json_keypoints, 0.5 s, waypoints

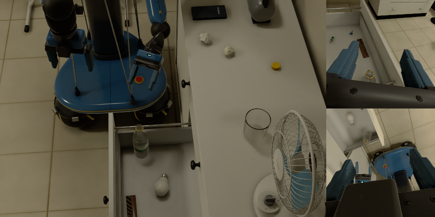R 680 -27 1109, 0 0 -100, -19 -98 0, 94. L 490 159 756, 84 -39 -38, -42 -91 0, 70. Camera 1577 178 2143, -57 3 -82, 7 100 -1
{"right": {"points": [679.6, -27.3, 1229.1, 690.5, 28.9, 1109.2, 668.7, -83.0, 1109.0]}, "left": {"points": [389.1, 205.4, 801.8, 470.8, 117.9, 756.1, 508.7, 199.5, 756.2]}}

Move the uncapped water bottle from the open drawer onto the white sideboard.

{"right": {"points": [679.2, -27.1, 1119.4, 690.1, 29.1, 999.4, 668.2, -82.8, 999.3]}, "left": {"points": [389.2, 205.4, 691.4, 470.9, 117.9, 645.6, 508.8, 199.5, 645.7]}}
